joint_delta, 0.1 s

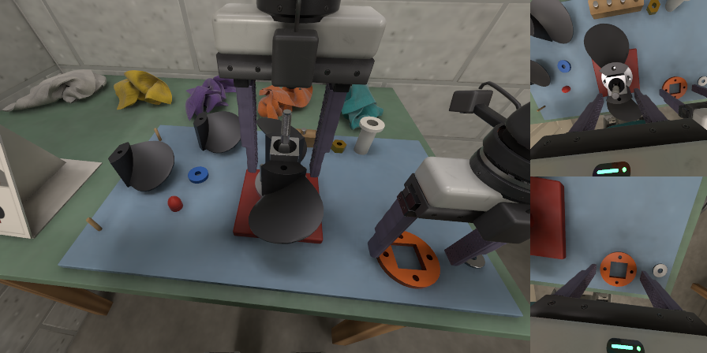R joints 138 60 -119 140 -65 83 -102, 281 -223 43, 0 0 -100, -10 -99 0, 104. L joints 129 8 -98 91 -50 89 73, 357 -25 151, -2 0 -100, -10 -99 0, 72. Torso joints 267. Base. Head 0 48. Camera 149 0 355, 67 0 -74, 0 -100 0

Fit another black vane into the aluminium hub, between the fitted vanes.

L510497510478510522491500 B500500500 E500500
